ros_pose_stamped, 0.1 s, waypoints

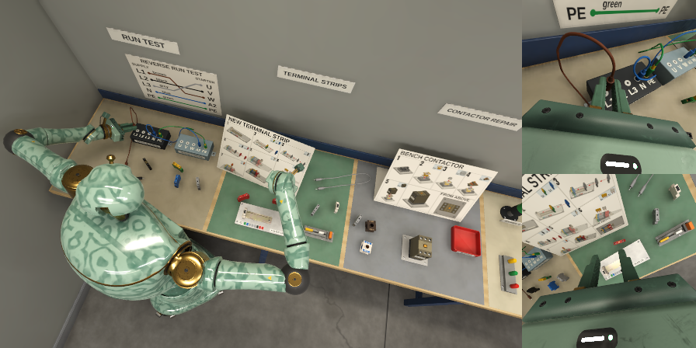R 489 -292 314, 36 13 -93, 3 -99 -13, 34. L 401 508 99, 83 -23 -50, -27 -96 0, 12. Base. Camera 44 -457 1415, 36 21 -91, 58 -82 4
right_pose: {position: {x: 0.4893, y: -0.2925, z: 0.3137}, orientation: {x: -0.981, y: -0.004, z: -0.182, w: 0.066}}
right_gripper: {position: 0.0340}
left_pose: {position: {x: 0.4008, y: 0.5077, z: 0.0992}, orientation: {x: 0.859, y: -0.117, z: 0.494, w: 0.068}}
left_gripper: {position: 0.0120}
base: {forward: 0.0000, left: 0.0000, turn_left: 0.000}

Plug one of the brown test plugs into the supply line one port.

right_pose: {position: {x: 0.4900, y: -0.2919, z: 0.3131}, orientation: {x: -0.981, y: -0.004, z: -0.182, w: 0.066}}
left_pose: {position: {x: 0.4007, y: 0.5078, z: 0.0890}, orientation: {x: 0.859, y: -0.115, z: 0.495, w: 0.067}}
left_gripper: {position: 0.0005}
base: {forward: -0.0002, left: 0.0002, turn_left: 0.000}
